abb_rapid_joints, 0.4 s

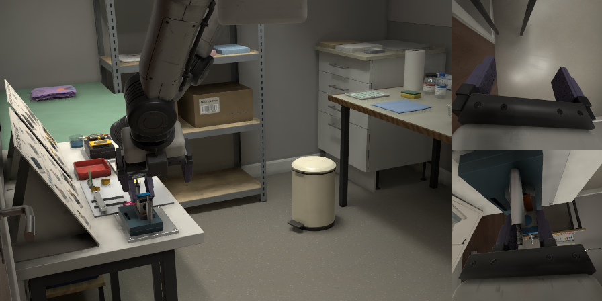R joints 28 24 -79 87 65 -53 -63, 306 -1 77, -24 49 -84, -90 -44 0, 31. L joints 15 101 -80 128 -63 15 -87, 182 394 274, 12 -54 -83, -96 -29 5, 94. Torso joints 775. Base. Camera -18 1306 601, 8 -95 -30, -100 -7 -4
T_ROB_R: MoveAbsJ [28.4,24.1,-79.5,87.5,65.0,-53.4,-63.2], vmax, fine, tool0;
T_ROB_R: g_MoveTo 31.0;
T_ROB_L: MoveAbsJ [15.4,101.0,-79.9,127.9,-62.6,15.1,-87.0], vmax, fine, tool0;
T_ROB_L: g_MoveTo 94.0;
Set_torso [775.4];
Set_base [0.0,0.0,0.0];

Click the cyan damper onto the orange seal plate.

T_ROB_R: MoveAbsJ [28.0,23.3,-79.6,85.3,65.4,-52.5,-64.6], vmax, fine, tool0;
T_ROB_R: g_MoveTo 0.5;
T_ROB_L: MoveAbsJ [15.5,101.1,-80.0,127.9,-62.4,15.1,-87.2], vmax, fine, tool0;
Set_base [0.0,-0.1,0.0];
